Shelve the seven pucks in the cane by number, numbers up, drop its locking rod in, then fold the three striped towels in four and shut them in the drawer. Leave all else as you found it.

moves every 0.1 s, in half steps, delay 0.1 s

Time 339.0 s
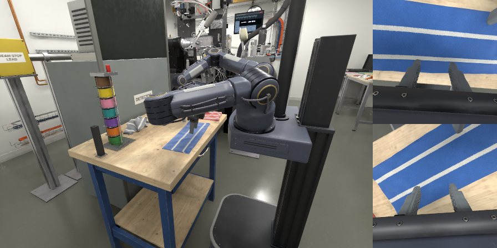C522 R499589496519597487431503428050e545502549 L507591466487598516538490592050e479535387

R481524461494468497500 L513518531492500503500
R481524464494470497500 L511518529493500505503
R483524463494470497500e467540465 L513516528493500505500e499512554
R486522465496472499500e470536464 L512516525494500503500
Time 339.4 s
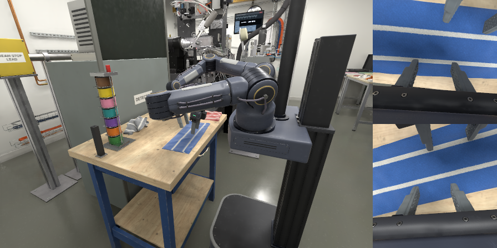C522 R494594488525596487450501413055e537509541 L509595472484598510538497592058e477536400

R492514479499482499500e483520477 L508510518496500502500
R498504493500494500506e494510492
Re499502499
hold
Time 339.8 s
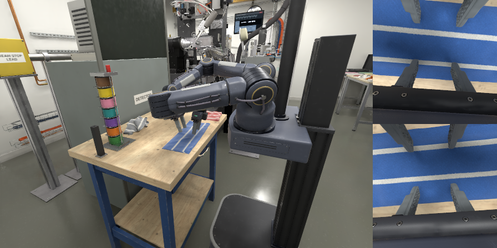C522 R492597483527596489463500407055e533514536 L510598476483598507538500593058e477538407

R501498501500500500496
hold
hold
hold
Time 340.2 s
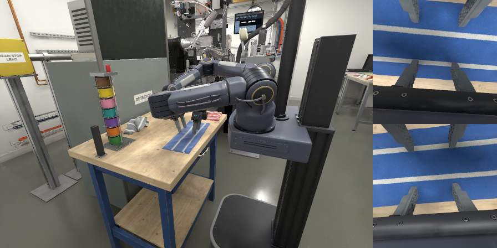C522 R492597483528596489463500407059e533514536 L510598476483598507538500593058e477538407

R501506499 L501506499
R501514499 L500514500
R500516500499502501500 L500518500
R500514500 L501516499
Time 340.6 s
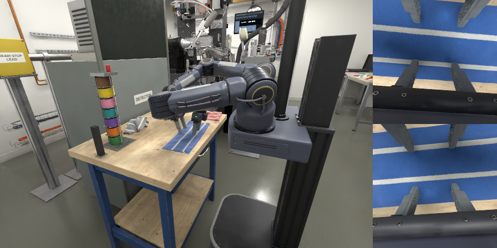C522 R492599483528595489463500407058e532515536 L510599476483598507538500593058e477539407

R501516499 L501516499
R501516499 L500516500501500501500
hold
R500502500501500501490 L501504499500500500490
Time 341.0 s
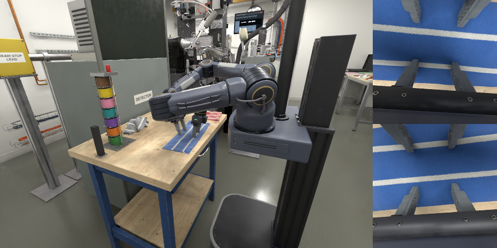C522 R492602483527596488462499408058e532517536 L510603476482598507538500592058e478540406

R498502496 L498504496
R497502492500500500490 L497504492500500500490
R498502490 L497504489
R498502490500500500490 L497504489499500501490
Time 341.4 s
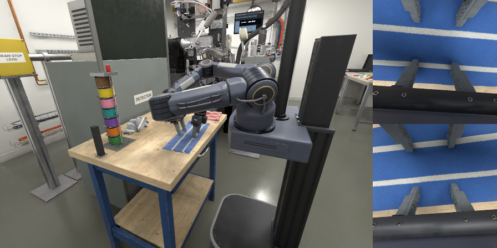C522 R491602482527596489462500408048e532517535 L510603475482598508538500592057e478540405

R498502490499500501490 L497504489500500500490
R498502490499500501490 L497504489500500500490
R498502487500500500490 L498504487500500500490e502508486
R498502487500500500490 L498504487499500501490
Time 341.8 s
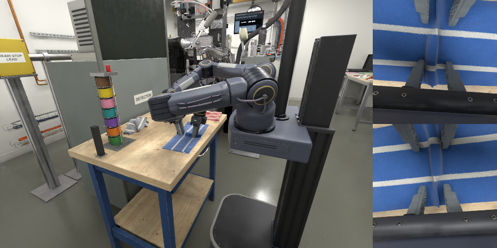C522 R490602481527596488462499408028e531517534 L509603473482598508538499592037e477539403

R500502489500500500490 L497504489499500501490
R500502492500500500491 L497504489500500500490
R498502490500500500491 L498504487499500499491
R498502490 L498504487499500499492
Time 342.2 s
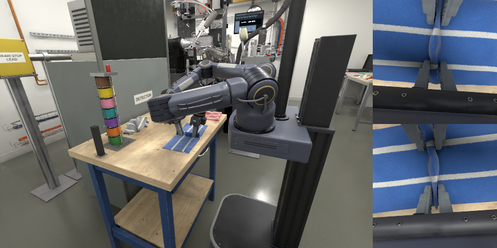C522 R489602478527596489462500408008e530518531 L508603471482598508538499592010e478540400

R498502493500500500495 L500504492
L500504494499500501495
R501502499
hold
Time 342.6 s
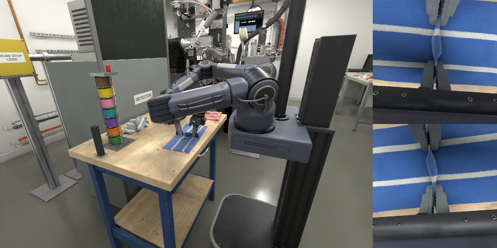C522 R489602477527596489462500408004e529518530 L507603470482598508538499592003e478539399

hold
R503486500 L503488497
R503472500 L503470497
R501462501 L504462498e497484500
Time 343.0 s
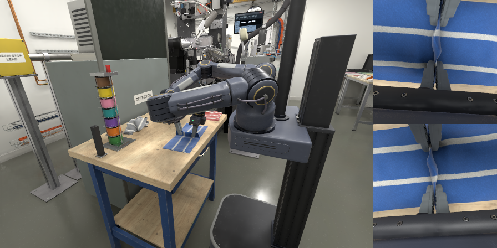C522 R489601477527596489462500408004e529517531 L507601470482598507538500592003e477539399

R501462501 L503462500
R501462499e504486504 L503464500
R503464500e504486504 L503464500
R501464501e504486504 L503464500
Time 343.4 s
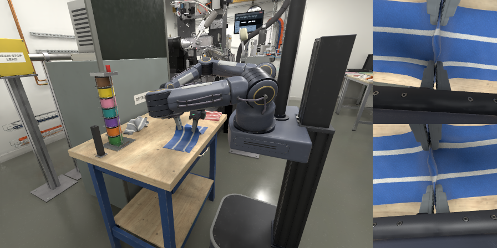C522 R489592477527596489461500408004e531512532 L507592470482598507538500592003e477533399

R503466500 L503466500
R503480500 L503480500
R500492500 L501492501
hold
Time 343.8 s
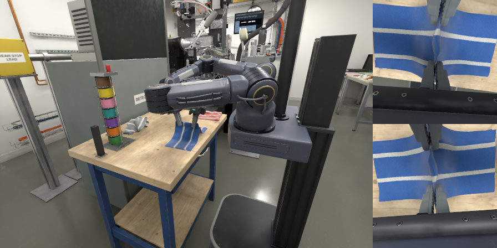C522 R489587477527596489461500408004e531510532 L507587470482598507538500592003e476530399

hold
R503498500
R503494500 L503496500
R501478501 L503478500500502500500
R501460501499502501500 L503460500e499482499
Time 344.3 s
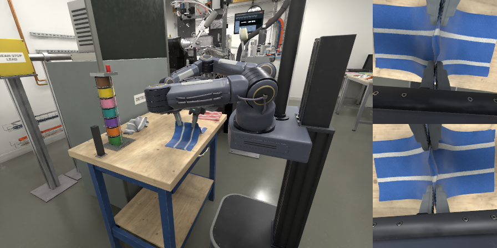C522 R489587477527596489462500408004e531509532 L507587470482598507538500592003e476530400

R504450501 L501450499500504500500e498476496
R504450501500504500500e504490504 L501450499e500474497
R503450500e507478501 L503450500500502500500e500474500
R501450501500504500500e507466495 L501450499500504500500e499468499
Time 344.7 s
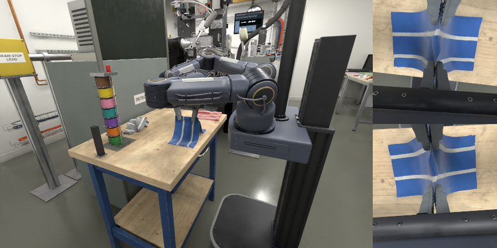C522 R489578477526596488460499408004e533506533 L507578469482598508540500592003e476525399

R503452503e507472498 L501452499e503454494
R503450503500504500500 L501452499500504500500e505442491
R500450506500510500500 L499450499500510500500e507450487
R498454509500516500500 L493452499499516499500
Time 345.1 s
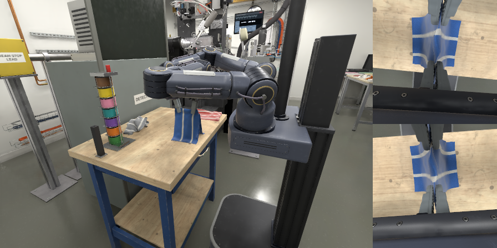C522 R489566478526596487457499410004e535497534 L507566469482598509543500590003e477512397

R493460513500524500500 L486460498499524499500
R492466517500532500500 L480468498500530500500
R492476517500534500500 L479478499501534501500e503506476
R492484517500532500500 L477484501500534500500e501514479
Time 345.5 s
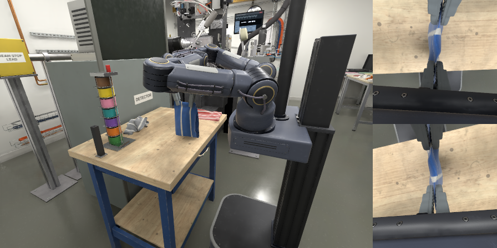C522 R488558480523596483442499418004e538494535 L504558469484598511557500582003e478510393

R492488517500534500500 L476488500499534501500e501514482
R492490517500534500500 L476490500499532501500e501512482
R494492516500534500500 L477492501500534500500e501516482
R494494516500534500500 L476494502500534500500e501514484
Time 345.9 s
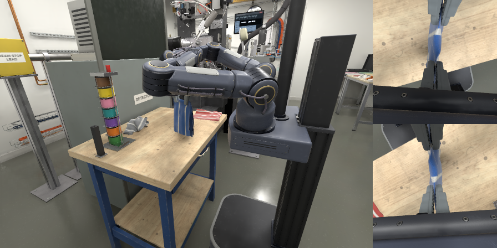C522 R485555484519596477424500435004e541492538 L498556469487598514576500565003e478513389

R495496514500534500500 L475496504500534500500e499518486
R495496514500534500500 L473498503500532500500
R495496514500532500500 L475498504500532503500
R496496513500532500500 L475496504500534503500
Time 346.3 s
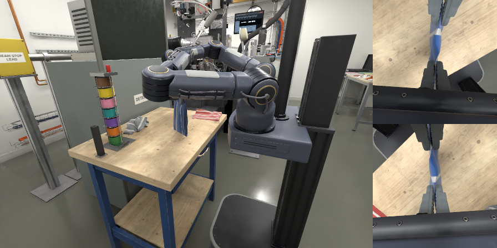C522 R484555488512596473409500460004e545489542 L491555470493598518591499541003e478516386

R495496512500534500500 L473496505500534500500e499516499
R495496512500534500500 L473496505500532500500e499514501
R495496512500534500500 L473496505499532501500e497514506
R496496510500534500500 L473496505500534503500
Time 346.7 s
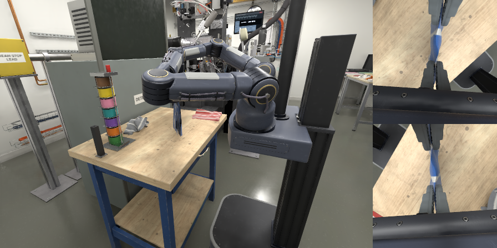C522 R482554490505596471401500484004e548486544 L485554471497598519599500517003e478519386

R496496510500532500500 L473496508501534501500
R496496510499532501500e513494507 L473496508500534500500
R496496507500534500500e513494507 L475496510499534501500
R496496507500534500500 L475496510499532501500e498490514
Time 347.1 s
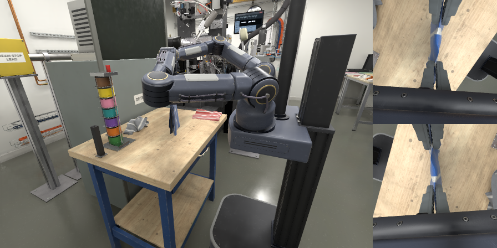C522 R481554492497595470400500509004e552483545 L479554473502598519600500491003e478521388

R496494507500532500500 L472496510500532500500e500474508
R497496506500532500500 L474496511500534500500e499482513
R496496504500534500500 L474496511501534501500e497498521
R495496506500532500500 L476496511500530503500e495504526
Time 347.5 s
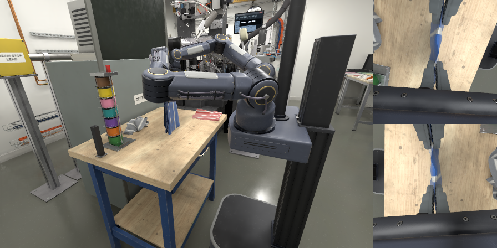C522 R479553494490595472406500534004e554480545 L472553475507598518594500466003e477517391

R497498503500520500500 L486498506499518501500e498502514
L496498502500506500500e499500507
hold
hold
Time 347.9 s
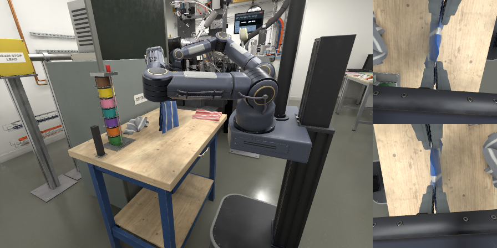C522 R478553494487595473411500545004e555479544 L469553477509598517590500456003e477518392

B500501500
B498507500
R503498500 B494519500
B490533500
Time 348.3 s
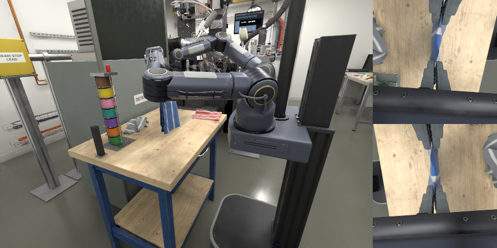C522 R478553493487595473411500545004e554479540 L469553475509598517590500456003e476518389

B487545500
B485551500
B483556500
B483556500
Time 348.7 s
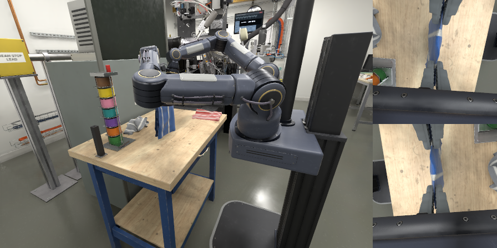C522 R475553474487595473410500545004e551479524 L466553457509598517590500456003e474518372

B484554500
B486546500
B489537500
L504498504 B493525500
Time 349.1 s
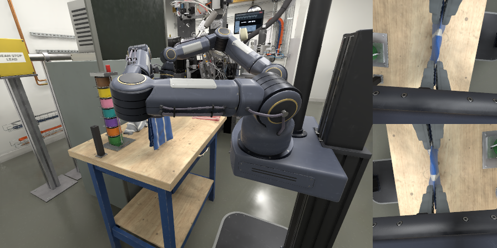C522 R471553448487596473410500545004e547479497 L462553431509598518590500456003e469518345

B497511500
hold
hold
hold
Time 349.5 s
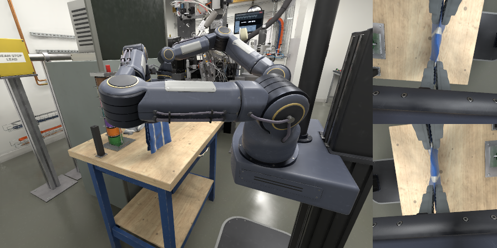C522 R470553445487595473411500545004e546479495 L461553427509598517590500456003e468518343

hold
hold
hold
hold
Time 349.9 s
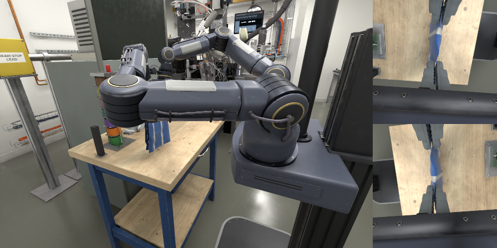C522 R470553444487595473410500545004e546479494 L461553427509598518590500456003e469518342

R503498500
hold
hold
hold
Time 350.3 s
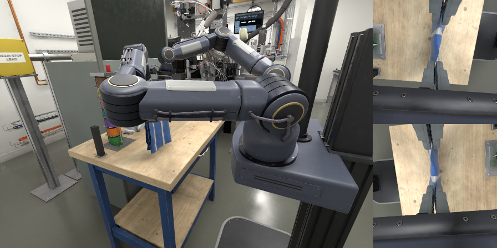C522 R470553444487595473411500545004e546479494 L461553427509598517590500456003e469518343

hold
hold
hold
hold
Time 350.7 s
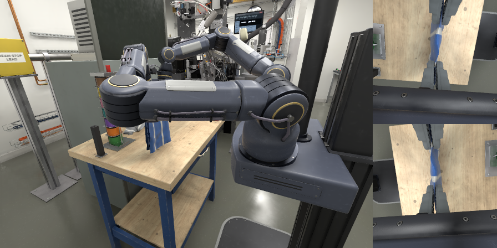C522 R470553444487595473411500545004e546479494 L461553427509598517590500456003e469518343

hold
hold
hold
hold
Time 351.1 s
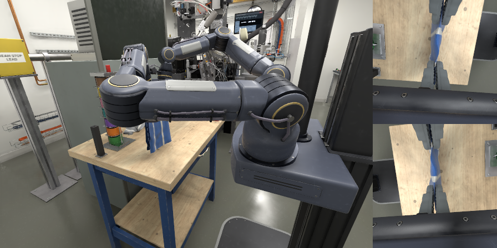C522 R470553444487595473411500545004e546479494 L461553427509598517590500456003e469518343

hold
hold
hold
hold
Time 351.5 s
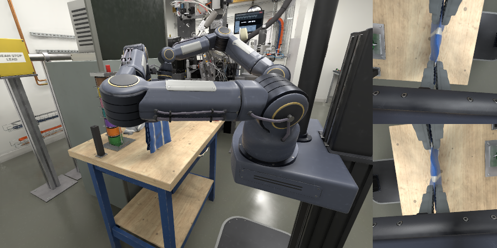C522 R470553444487595473411500545004e546479494 L461553427509598517590500456003e469518343

hold
R479502484 L481502482
R458506466503500500500 L457506464
R449508455 L447508454e504508472
R453508457501500501500 L451510455500500503500e505508474
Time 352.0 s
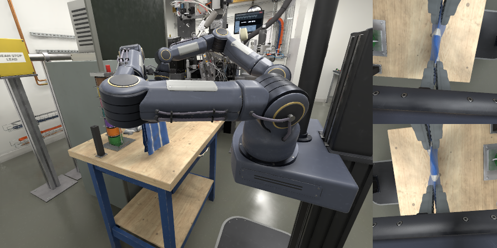C522 R465554441487596474410500544004e541481491 L456554423509598517590500456003e469518340

R470520462502500504500 L471520460500500506500e507516466
R492532468503500508500 L492532468502500507500e508520461
R513538477505500510500e493500496 L512538475503500508500e510526463
R526542483505500510500e506494505 L526542483505500510500e510528463
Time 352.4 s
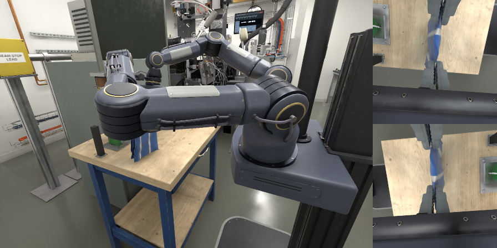C522 R458559432484596476410496544004e534484484 L449559414505598519590504456003e471522330

R532540489503502511500e503498506 L532540486505500510500e511528464
R536536487503502511500e510486501 L535538486505500510500e513526465
R538536486505500510500e508480491 L536536484505500510500e516524465
R539536484505500510500 L537534483503500511500e516524465
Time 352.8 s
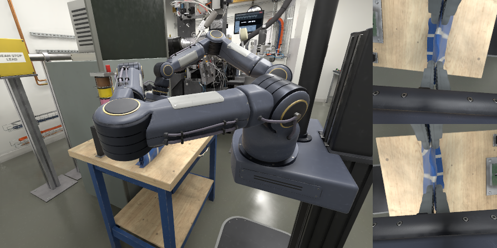C522 R465569428476595479411488544004e536481484 L456569411498597523589512456003e474528322

R537534483505500510500 L537534483503500511500
R539532484506500511500 L537534483505500510500
R539532484506500511500 L539534481505500510500
R539532481505500510500 L539534481506502511500
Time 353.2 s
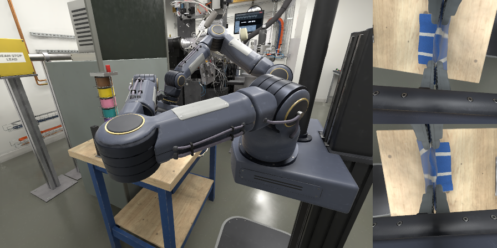C522 R473576424469593483412479543004e537476479 L464576407490596526588520457003e478533314

R537534483505500510500 L537532483506502511500e523528469
R539532484506500511500 L537532483505500510500e523530469
R539532484506502511500 L537532483503500511500e522528474
R540532483506502511500 L539534481503500511500e524528473
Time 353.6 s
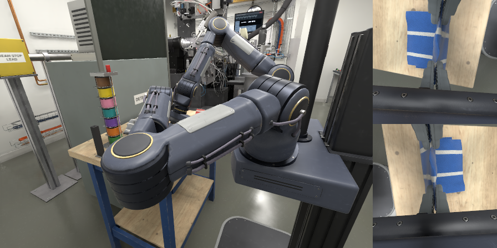C522 R481584420462591486414471542004e535470466 L472584403483594530586529458003e483539307

R539532484505500510500 L537532483505500510500e526526475
R539532487505500510500 L537532483505500510500e529528472
R538532486505500510500e473536503 L537532483505500510500e529532475
R535528486505502510500e472536498 L535528483505500510500e530530476
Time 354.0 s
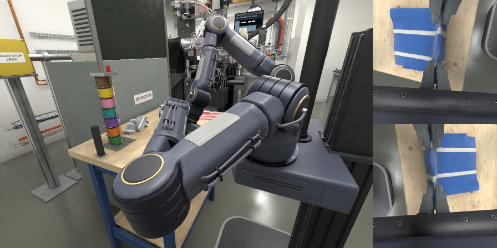C522 R488591417456589489416464541004e532473463 L479591399477591533584536459003e488543302

R531522487503502508500 L530522485503500508500e528524482
R528518487503500508500 L526518486502500507500e525522485
R526516489505500507500 L526516489502500507500
R526514489503500506500 L526514489502500507500
